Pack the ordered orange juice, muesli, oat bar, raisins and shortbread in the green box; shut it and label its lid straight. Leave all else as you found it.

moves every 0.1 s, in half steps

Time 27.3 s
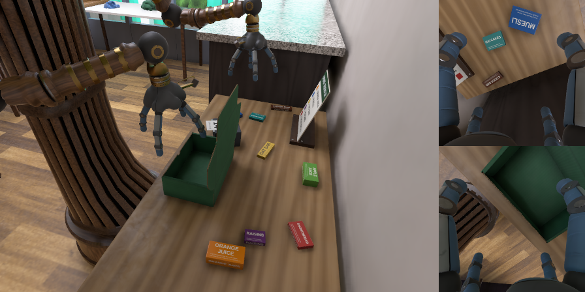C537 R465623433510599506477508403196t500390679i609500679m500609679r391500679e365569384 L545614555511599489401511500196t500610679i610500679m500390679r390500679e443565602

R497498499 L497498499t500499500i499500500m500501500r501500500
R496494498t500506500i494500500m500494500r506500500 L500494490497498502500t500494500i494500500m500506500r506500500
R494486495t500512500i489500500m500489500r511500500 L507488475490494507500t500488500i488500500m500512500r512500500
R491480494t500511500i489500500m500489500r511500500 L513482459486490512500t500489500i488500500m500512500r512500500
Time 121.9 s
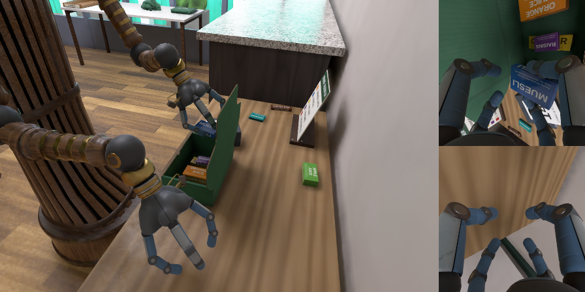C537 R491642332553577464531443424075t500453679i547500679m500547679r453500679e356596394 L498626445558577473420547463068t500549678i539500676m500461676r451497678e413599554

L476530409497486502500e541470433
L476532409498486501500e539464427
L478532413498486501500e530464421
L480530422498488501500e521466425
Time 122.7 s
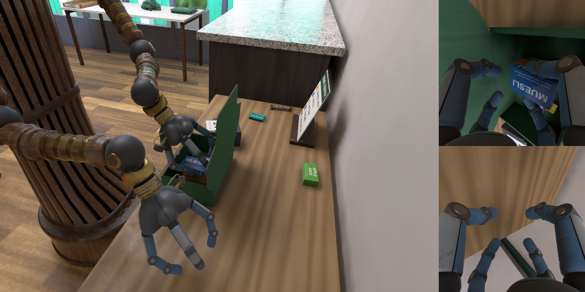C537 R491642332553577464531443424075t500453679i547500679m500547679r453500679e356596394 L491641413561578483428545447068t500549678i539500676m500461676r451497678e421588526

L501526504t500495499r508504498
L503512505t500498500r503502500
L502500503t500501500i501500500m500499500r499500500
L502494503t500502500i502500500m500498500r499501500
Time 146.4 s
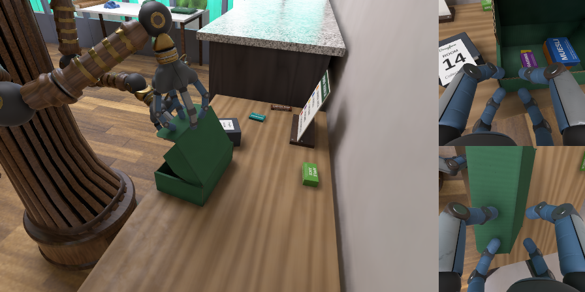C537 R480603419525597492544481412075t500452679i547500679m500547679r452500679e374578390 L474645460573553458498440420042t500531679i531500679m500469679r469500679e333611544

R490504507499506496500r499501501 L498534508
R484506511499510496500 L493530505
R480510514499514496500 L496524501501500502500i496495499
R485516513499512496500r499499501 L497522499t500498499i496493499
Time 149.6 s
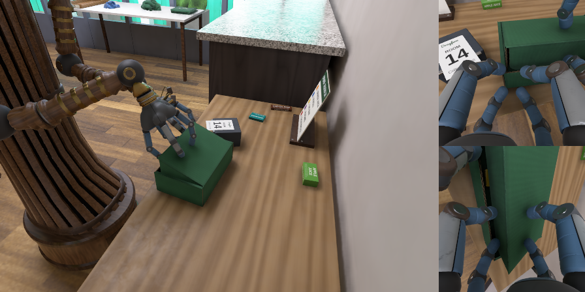C537 R470635424549585479527463411078t500452679i549501679m501549679r451501679e340603408 L472646463573553457496440420039t500535679i535506679m500476676r475500676e329610544

R487502506503498508500t500501499i495496499 L478486528514508493500t500501500i501498500m500493501r495500501
R483504507504500509500t500501500m496495499r505502499e513492486 L485490525524512488500t500499500i500496500m500492502r494500502
R480510509504500512500t500501500i496499499m499496499r505501499 L490492524527514486500i499495499m500493502r494500502
R500500500500500500500t500500501i500501500m501500500r500499500 L500500500500500500500m500495502r495500502
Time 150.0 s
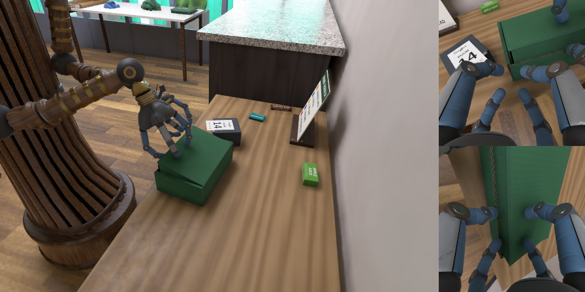C537 R467636425543588481530467411073t500453678i545498678m498545678r455502678e341602407 L468643469574553459485453413047t500535679i535502679m500468678r468500677e323609545

R509494499 Li499498499
Ri502501501 Li500499500r498500501
hold
L498498504i500499500m500499500
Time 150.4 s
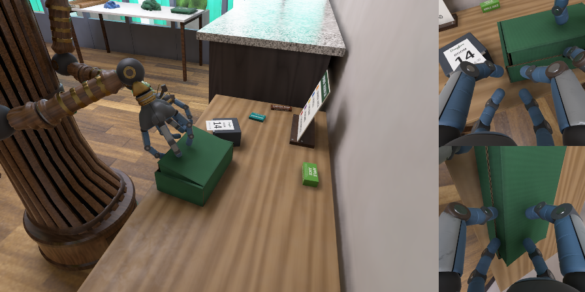C537 R468636425545587481529466411075t500452679i547499679m499547679r453500679e341603407 L469644467574553458489449415049t500535679i535501679m500466679r466500678e324609545

Lt500498499m500501500
R487504502502500503500 L501496504t500494499i495499500m500505500r505500500
R471514503504498509500 L503494508t500494500i490500500r509500500
R468522503 L505490511i494500500m500505500r504500500
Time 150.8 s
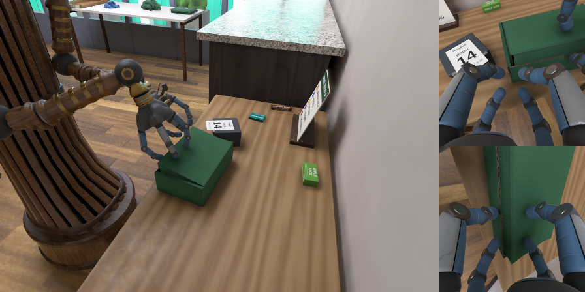C537 R465637425542589483530468410075t500453679i548500679m500547679r453500679e339603408 L469643468574553458489449415041t500530679i531500679m500469679r470500679e324609545

R474528501499500498500 L507486514t500496500i495500500m500505500r505500500
R478532500494502492500m499500500 L509484516t500499500i499500500m500501500r501500500
R481534501494500487500e444524563 L509484516t500493496i489500495m500510495r511500495
R487530502495500489500i499500499 L509486516t500498500i498500500m500503500r502500500
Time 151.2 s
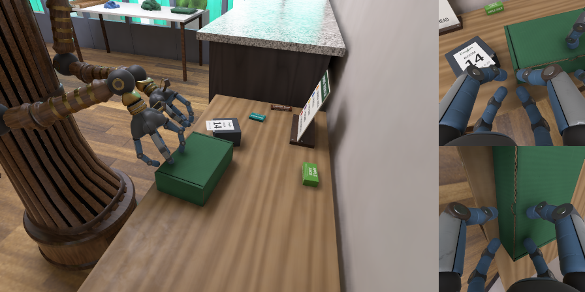C537 R460645425548585480528464411076t500453679i548500679m501548679r453500679e328608419 L472640472574553458489449415028t500524677i522500677m500476677r477500677e325610545

R492522503495502493500 L509486513t500494497i491500496m500510496r509500496
R497514502498500497500 L507488510t500488494i483500491m500518491r517500491
R498510501499500498500i498498499 L507492510t500501502i503500502m500497502r497500502
Ri497498500m498498501 L505494507502500499500t500500501i499500500m500501500r501500500
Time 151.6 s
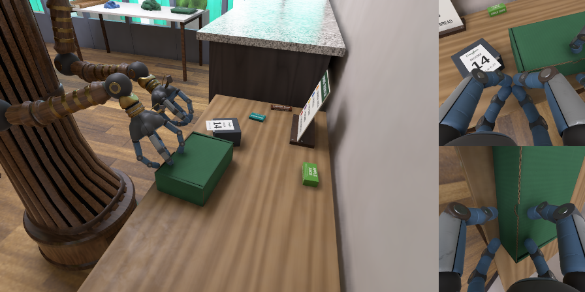C537 R460646425551583478526460412077t500453679i549502678m501549679r453500679e323610428 L473637474574553458488449415016t500519676i516500675m500484675r484500675e327610546

Rt500501499i499497500m498499500 L501498504503500498500t500508505i512500506m500488506r488500506
R497502499507498503500t500507499i495498500m499494500r505500500 L499500503509502496500
R496490501514496503500t500512500i489498500m499489500r511500500 L499502503519502492500
R494476499523496501500t500511500i489500500m499488500r511500500 L498502504526502489500
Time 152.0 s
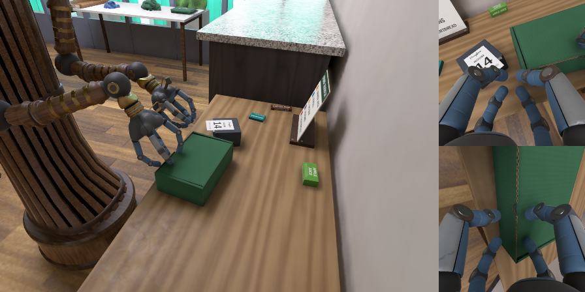C537 R460644425551585484528467410063t500461679i542500679m500544679r459500679e323610428 L474638475576554463485459410029t500524679i524500678m500476678r476500678e327610546

R492462496530494498500t500511500i489500500m499487499r512500500 L496502505530504487500
R492454491535492495500t500512500i489500500m500488500r512500500 L495502506530504487500
R493454493534490493500t500511500i489500500m500488500r512500500e499496467 L495504506530504487500
R500460490534490496500i488500500m500488500r511500500e505490438 L497506507532504487500
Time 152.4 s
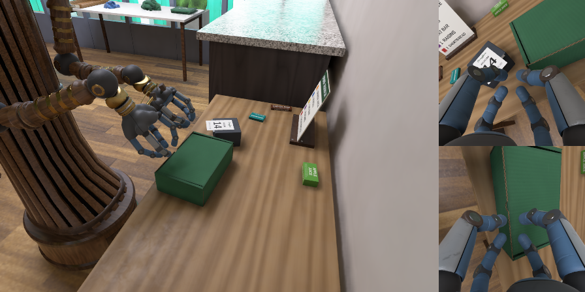C537 R459635425554583509533489406035t500475679i529500679m500530679r473500679e323610425 L473639476580554473479483404030t500524679i524500678m500475679r475500678e326610546

R509464484534494500500t500505500i490500500m500493500r505500500e515482416 L499508506532504487500
R520472479534496503500t500503500i495500500m500494500r505500500e530472396 L499508503531504488500
R534480472532496507500t500503499i496500498m500496498r505500498 L499510503529502489500
R545486464531496513500t500501500i498500500m500498500r502500500 L502510503529502492500
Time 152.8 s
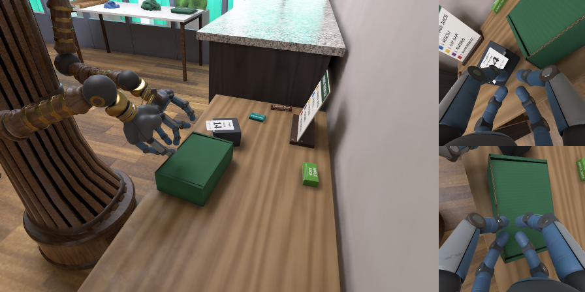C537 R465630420550581531535514407024t500479678i522500678m500522678r480500678e329605405 L474641477584552484476508403030t500524679i524500678m500475679r475500678e327610546

R557490456527498518500t500504498i493500497m500493497r506500497 L504510502529504492500
R566494447524500520500t500509495i486500493m500486493r513500493 L507510503530504494500
R572496443524502520500t500499501i501500501m500500501r499500501 L507512503533502494500
R571496444521502517500r495500503e596424438 L509510503533502494500
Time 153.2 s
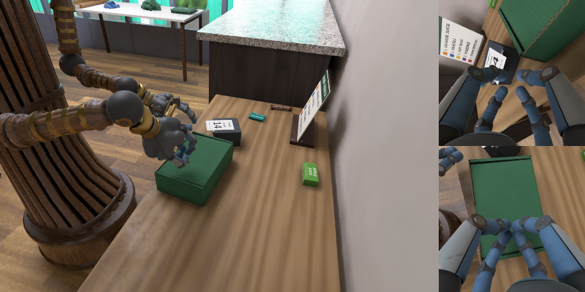C537 R479629408537581546531536412014t500483677i515500676m500516676r485500676e348590385 L476644478586551494474533409030t500524679i524500678m500475679r475500678e332611546

R556492454515502511500 L512508504534502496500
R536492470510502508500 L515504504532502497500
R516494489m500501500 L518502505531502496500
L516500506529502497500
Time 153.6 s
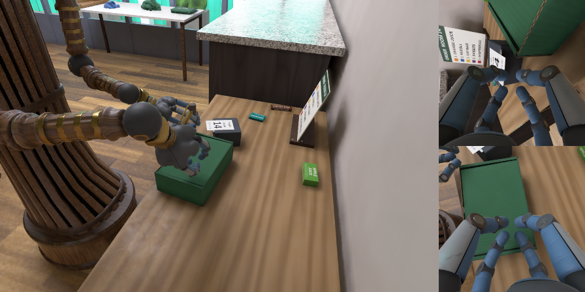C537 R486628403533579552529544415022t500479679i521500679m500521679r480500679e359581379 L479645478587548504474553419030t500524679i524500678m500475679r475500678e341611547

R498496501499500498500 L512498504520500498500
L506498501512500499500
L502500503
hold
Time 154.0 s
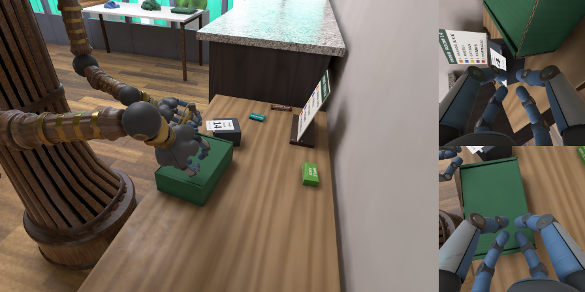C537 R486628403533579552529544415023t500479679i521500679m500521679r480500679e359581379 L481645479588547509475562426030t500524679i524500678m500475679r475500678e346611547

L499498503500500500500
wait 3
L499500503
hold
hold
L515502504
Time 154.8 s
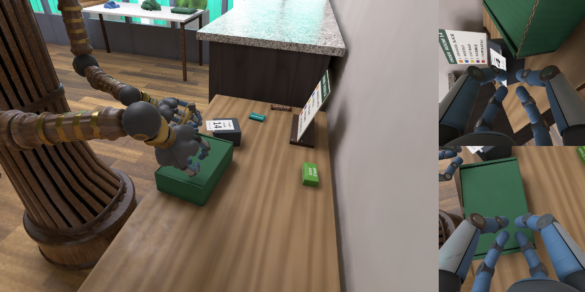C537 R486628403533579552529544415023t500479679i521500679m500521679r480500679e359581379 L482645479588547509475562426030t500524679i524500678m500475679r475500678e346611547

L531504506
L536502507
L533500506t500497499i498500500m500502500r502500500
R498498504 L529500507t500494499i496500500m500504500r504500500
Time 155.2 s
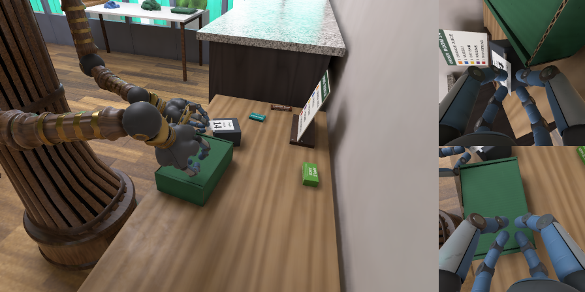C537 R486628403533579552529543415023t500479679i521500679m500521679r480500679e359581379 L490646480588547509475562426028t500523679i524500679m500476679r476500679e354611548

L523498506t500495500m500505500
L515496504t500496500i496500500m500505500r504500500
L509498503t500496500i496500500m500505500r504500500
Lt500495500i496500500m500505500r504500500
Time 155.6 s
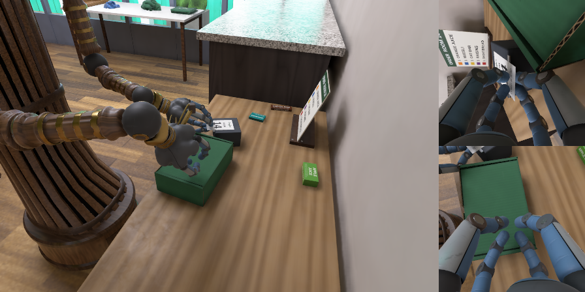C537 R486628403533579552529543415023t500479679i521500679m500521679r480500679e359581379 L494646480588547509475562426016t500517679i519500679m500482679r481500679e358611548

Lt500496500i495500500m500505500r505500500
Lt500496500i495500500m500505500r505500500
Lt500495500i495500500m500503500r505500500
Lt500501500i499500500m500500499r505500500
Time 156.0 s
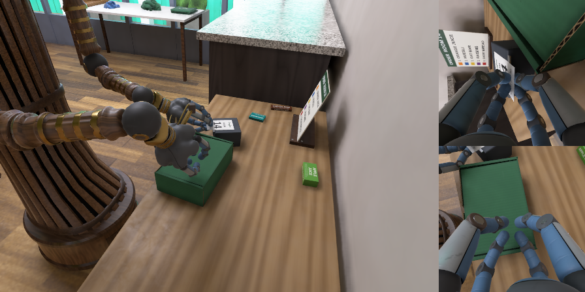C537 R486628403533579552529544415023t500479679i521500679m500521679r480500679e359581379 L493646480588547509474562426009t500513680i515499680m501484680r486500679e358611548

L499496503t500501499i500500499r505500500
L505482504t500501499r506500500
L509462503r506499500
L518446505t500498499i497500499m499502499r503500498
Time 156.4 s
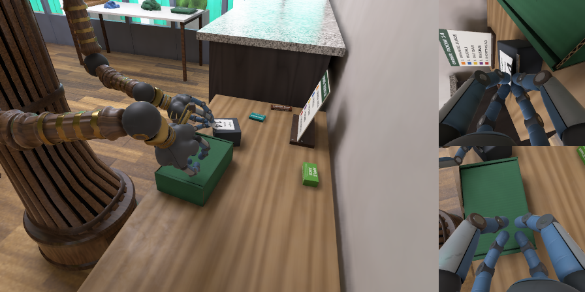C537 R486628403533579552529543415023t500479679i521500679m500521679r480500679e359581379 L495640481588547509475562426011t500515679i516500679m501484679r490500680e359611548

L519436504t500494497i490500495m499509495r510500493
L518432505t500490494i484500491m499516491r515500489
L518432505t500489493i484500490m499517490r517500488
L515440504t500490494r517500489
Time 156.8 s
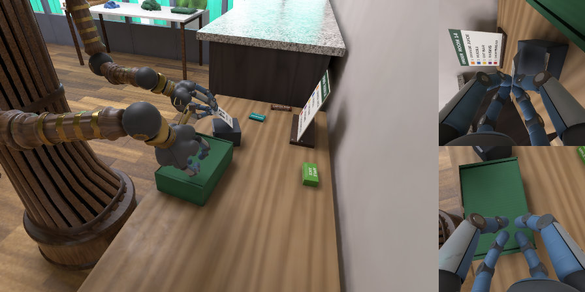C537 R486628403533579552529543415023t500479679i521500679m500521679r480500679e359581379 L499626481588547509474562426004t500512677i511500676m501488677r491500678e364610548

L512450504i487500492
L507472503t500494497i492500496m499509495r511500493
hold
hold
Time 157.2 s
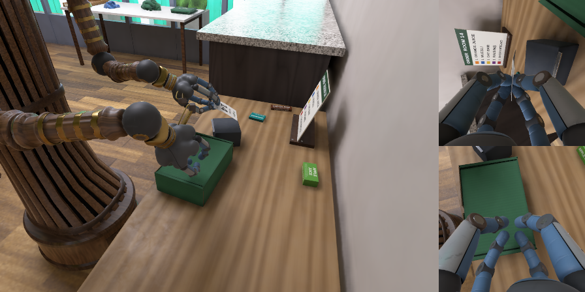C537 R486628403533579552529543415023t500479679i521500679m500521679r480500679e359581379 L501621481588547509474562426005t500512677i511500677m500488677r491500678e368609548

Lt500494497
L497498499r512500493
L491498480500504500500
L481496455500510500500
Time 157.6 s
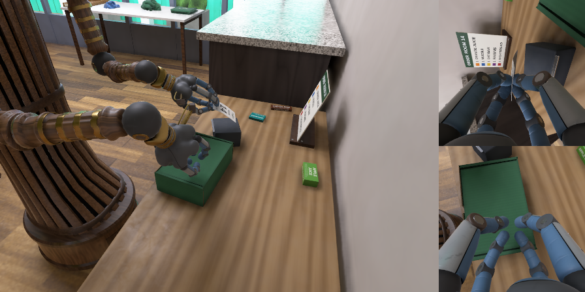C537 R486628403533579552529543415023t500479679i521500679m500521679r480500679e359581379 L500621477588547507473562427005t500512678i511500677m500488677r491500678e368609548

L472494432500514500500e522496497
R498498501 L466492416499518498500e525494495
L466492412499522498500
L467492411498526501500
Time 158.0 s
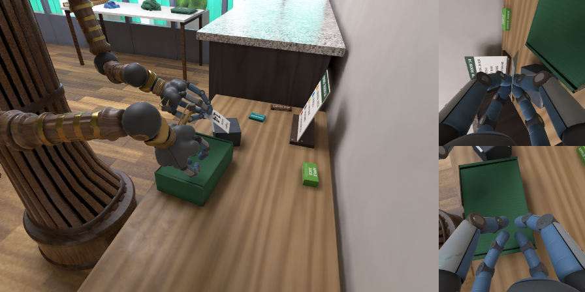C537 R486628403533579552529544415023t500479679i521500679m500521679r480500679e359581379 L493619458588546494462562431005t500512678i511500677m500488677r491500678e372608547

L467496411498528501500t500493496i490499495m500511494r514500492
L466500412500530500500t500492495i489499493m500513493r516500490
L467504414500530500500t500491494i487500492m500514491r517500489
L467510418500530500500e525492495
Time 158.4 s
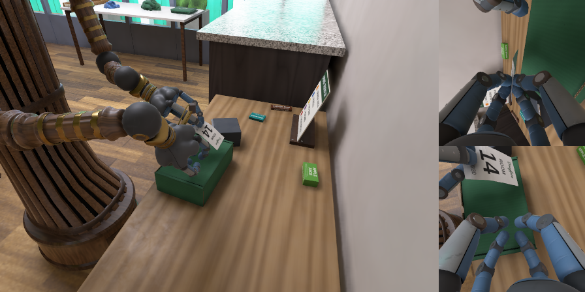C537 R486628403533579552529543415023t500479679i521500679m500521679r480500679e359581379 L485620437585547475448563441004t500512677i511500677m501488677r491500678e375607544

L472516432500524500500
L480520453500518500500
L482528478498512501500
L487534499499504503500i488499493
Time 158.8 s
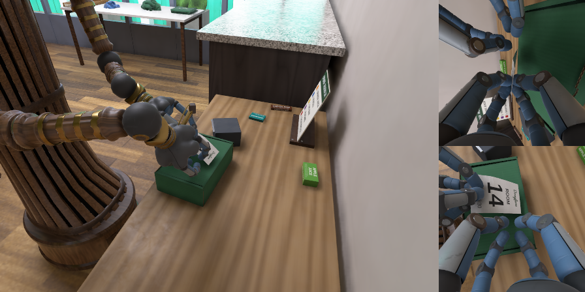C537 R486628403533579552529543415023t500479679i521500679m500521679r480500679e359581379 L481626427581547466442562448004t500512677i511500677m501488677r491500678e377606543

L489532508502500506500t500492496i490499494m499511493r515501491
L487526509503500508500t500494497i493499496m499509495r512501493
L487524509503500508500
L487522509503500508500t500496498i495499497m500507497r509500495
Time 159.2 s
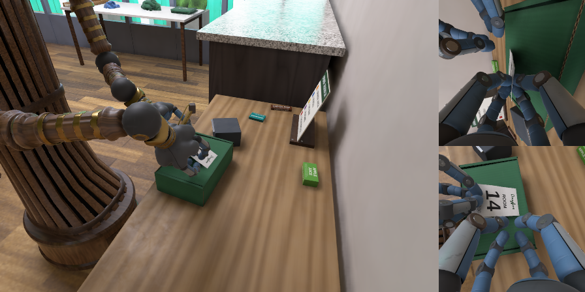C537 R486628403533579552529544415023t500479679i521500679m500521679r480500679e359581379 L478633429579552467439560449005t500512677i511500677m501488677r491500678e375607544

L486522507503500508500t500498499i498500499m500502499r503500498
L487522506503500508500t500501500i500500499m500500499r499500500
L490520507503500508500i500500499
L490516507503500508500i499500500m500502500
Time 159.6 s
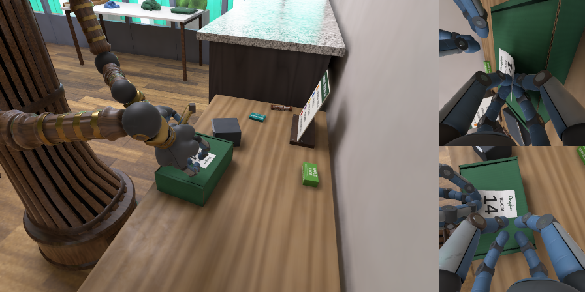C537 R486628403533579552529544415023t500479679i521500679m500521679r480500679e359581379 L476638430576558469435558450007t500513677i512500677m501487677r490500678e374607544

L493508505t500499500i499500500m500502500
L497502502t500500501i500500501m500501500r496500500
Lt500501501i502500501m499499501
Lt500502501
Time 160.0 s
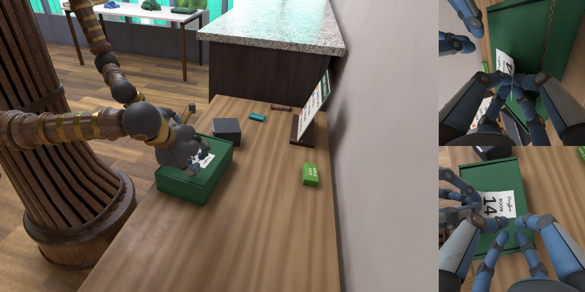C537 R486628403533579552529543415023t500479679i521500679m500521679r480500679e359581379 L475639430575559469434557451007t500513678i513500678m501486678r488500678e374607544

Lr497500501
Lt500503501r497500501
R500498507
R505502525 L498496504500494500500
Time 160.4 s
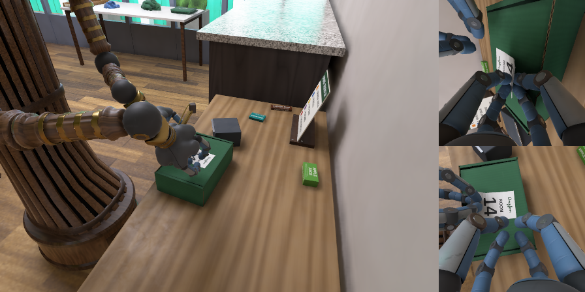C537 R487628404533579552529543415023t500479679i521500679m500521679r480500679e359581379 L476639430575559469435557450010t500515678i514500678m500486679r485500679e374607544

R513506550500498500500 L498496504499490498500
R518510565500496500500 L499498503499490498500
R520512571500496500500e526496521 L501502502500492500500
R515518563e521498517
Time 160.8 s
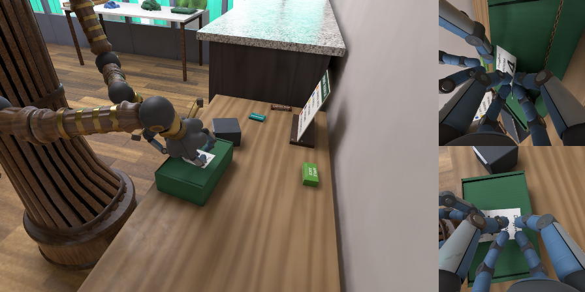C537 R490631416532579553531544416023t500479679i521500679m500521679r480500679e364581383 L476639430577558474438557446011t500516679i514500678m500486679r485500679e376606542

R507524549499498498500
R500528532 Lt500499500
R494528516
R492522506 Lt500499499
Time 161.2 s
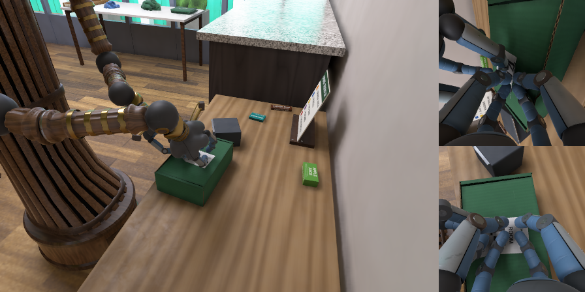C537 R491638423532579553532543416023t500479679i521500679m500521679r480500679e364583387 L476639430577558474439558446011t500516679i514500678m500485679r485500679e376606542

R495514503 Lt500499499
R497510502 Lt500498499
R498510504
Rm497504502r497502501
Rr496503502
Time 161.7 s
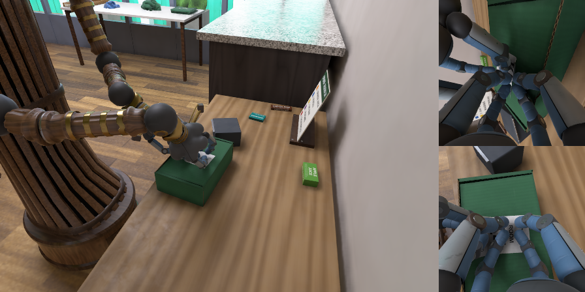C537 R491639423532579552532543416019t500479679i521500679m502518677r482497678e364584387 L476639430577558475439558446010t500515679i514500678m500485679r485500679e376606542

Rm496506503r495504502 Lt500498499m500501499
Rm496506504
Rm495507504r494505503
Rm495508504r494506503
Rr494506503
Rm495509504r493506503
Rm494509505r493506503
R496504505m494510505r493507503
R496498505r493507503 Lt500498498
